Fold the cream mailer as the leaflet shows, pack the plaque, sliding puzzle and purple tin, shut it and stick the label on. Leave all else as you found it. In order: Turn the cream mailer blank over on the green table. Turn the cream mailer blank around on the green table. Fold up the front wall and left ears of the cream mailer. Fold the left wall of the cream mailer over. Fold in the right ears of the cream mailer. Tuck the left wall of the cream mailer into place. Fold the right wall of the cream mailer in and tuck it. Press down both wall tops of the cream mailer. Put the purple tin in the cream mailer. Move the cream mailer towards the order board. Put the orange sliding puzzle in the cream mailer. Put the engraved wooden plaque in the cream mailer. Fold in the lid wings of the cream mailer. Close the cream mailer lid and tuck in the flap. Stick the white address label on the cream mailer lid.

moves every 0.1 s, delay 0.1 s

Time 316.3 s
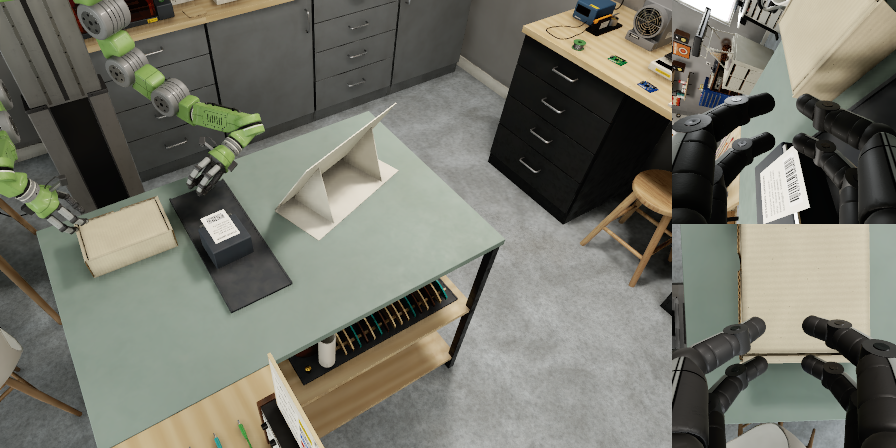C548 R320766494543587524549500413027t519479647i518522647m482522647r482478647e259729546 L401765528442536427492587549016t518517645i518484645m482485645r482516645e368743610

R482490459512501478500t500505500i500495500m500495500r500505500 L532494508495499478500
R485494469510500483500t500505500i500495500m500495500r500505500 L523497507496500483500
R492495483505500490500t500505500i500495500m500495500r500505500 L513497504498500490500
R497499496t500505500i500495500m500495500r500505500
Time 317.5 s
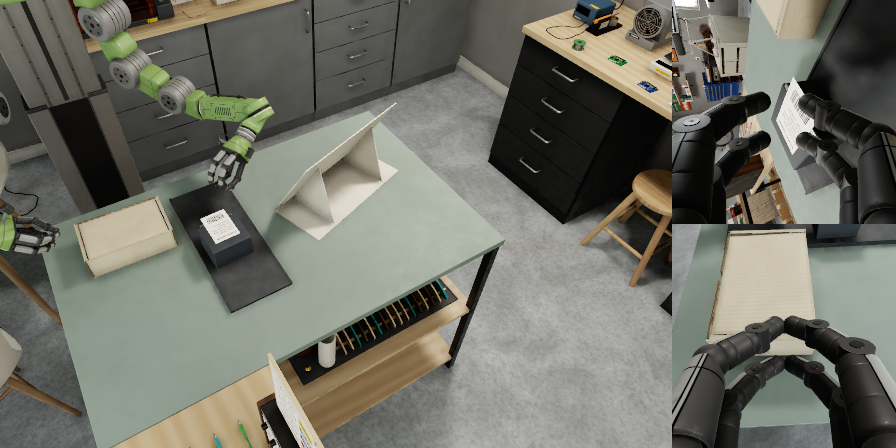C548 R312762476569562538548500412000t519495647i518506647m482506646r482494646e252725528 L416764531457547423522588541021t518519646i518481647m482481647r482519647e373741611

Rt500505499i500494498m500495498r500505498
hold
Rt500504498m500496498r500504498 L498509499
Ri500494497 L497526495
L493536489
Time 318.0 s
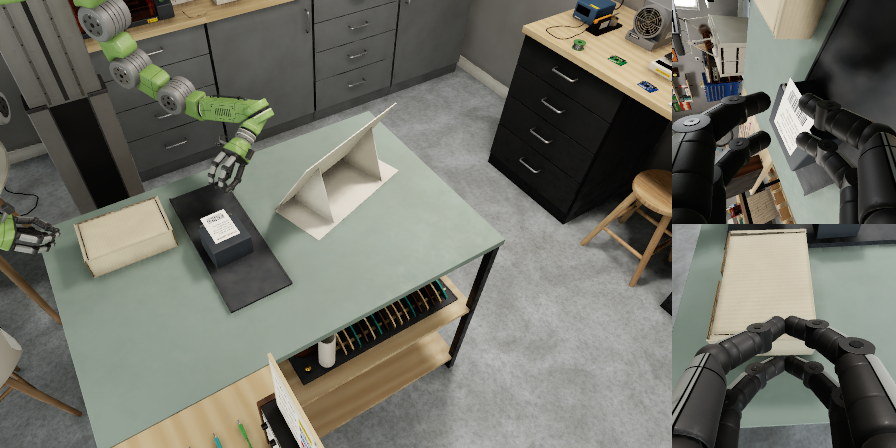C548 R312762476569562538548500412000t519495647i518507647m482506647r482494646e252725528 L416767531457547423522588541021t518519646i518481647m482481647r482519647e373742611

Rm500495498r500505498 L489536482
L488525479t500499500i500503499m500503499r500497499
Rt500503498 L488512480t500494498i500509497m500509497r500491497
L490503484t500499500i500501500m500501500r500499500
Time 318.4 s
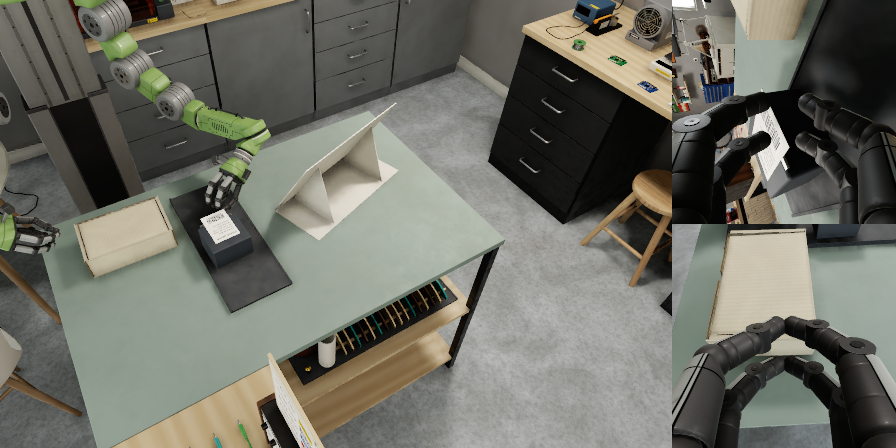C548 R312762476569562538548500412000t519495647i518507647m482506646r482494646e252725528 L412780523457547423522588541019t518518646i518483646m482482646r482517646e371746608

L492499489t500497499i500505499m500505499r500495499
Ri500495498m500496498 L495499494t500501501i500498501m500499501r500502501
Lt500498499i500503499m500503499r500497499
Rr500504498 Lt500493498i500510497m500510497r500490497
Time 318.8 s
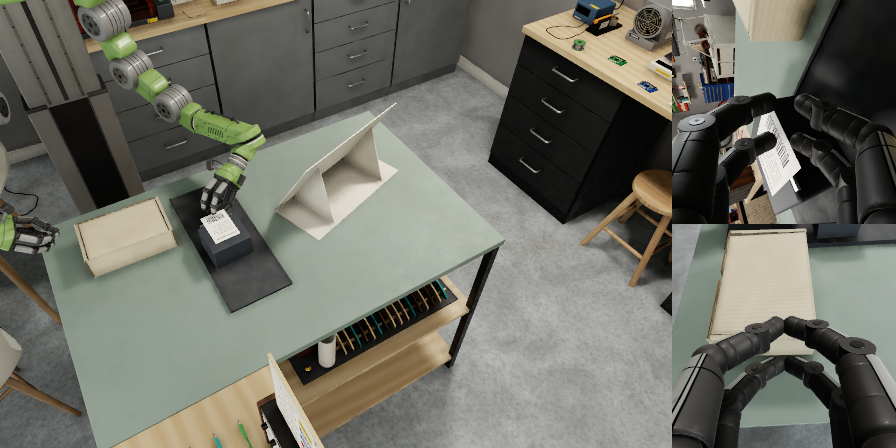C548 R312762476569562538548500412000t519494646i518507647m482506646r482494646e252725528 L409780519457547423522588541013t518515646i518486645m482486646r482514645e370746606

Lt500497501i500501501m500501501r500499501
Li500501502m500501502r500499502
Rt500503498 Lt500499502i500500502m500500502r500500502
Lt500496501i500503501m500503501r500497501
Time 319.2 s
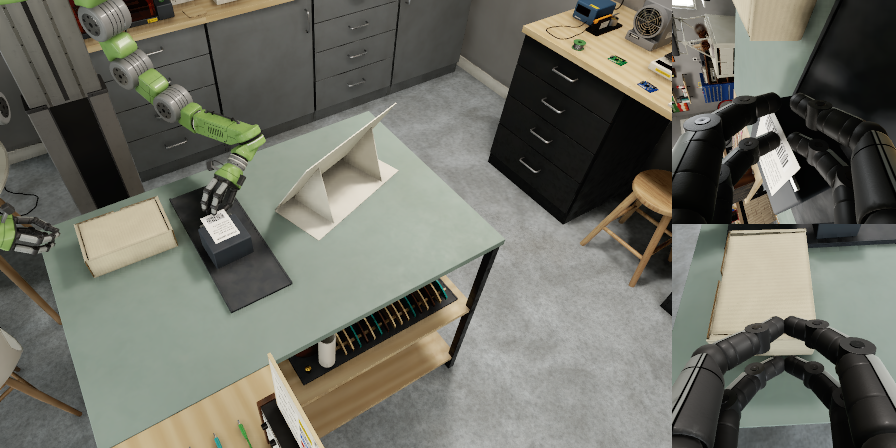C548 R312762476569562538548500412000t519494646i518507647m482506646r482494646e252725528 L409780519457547423522588541007t518512647i518489646m482489646r482511646e370746606

Ri500496498 Lt500495500i500504500m500505500r500496500
Lt500494500i500504500m500505500r500495500
Rt500503499 Lt500497499i500503499m500504499r500497499
Lt500494497i500508496m500509495r500490495
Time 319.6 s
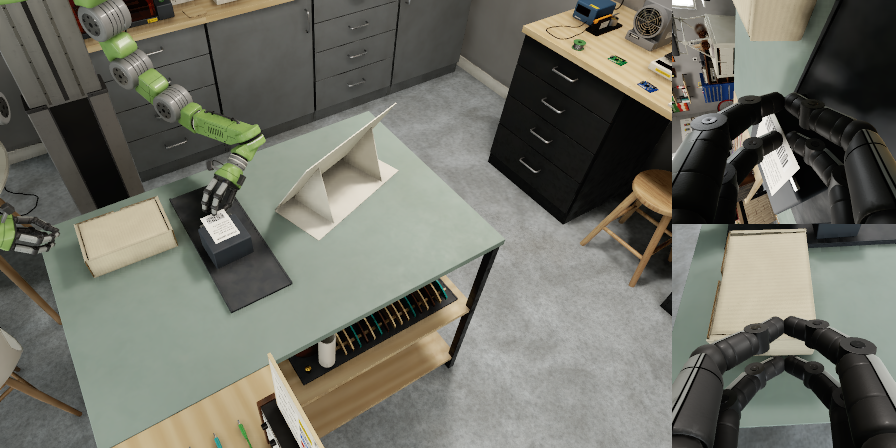C548 R312762476569562538548500412000t519494646i518507646m482506646r482494646e252725528 L409780519457547423522588541000t518507647i518493647m482492647r482508647e370746606

L499499500
Lt500499498i500503498m500504497r500496497
Lt500499499r500496498
hold
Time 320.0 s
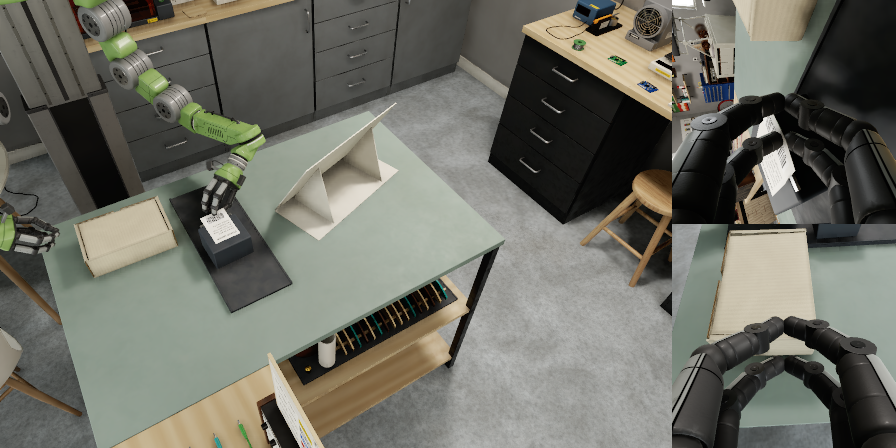C548 R312762476569562538548500412000t519494646i518507646m482506646r482494646e252725528 L409780519457547423522588541000t518507646i518494646m482492646r482507646e370746606

hold
Rm500497498 L500499502
Rt500502498
Rr500503498
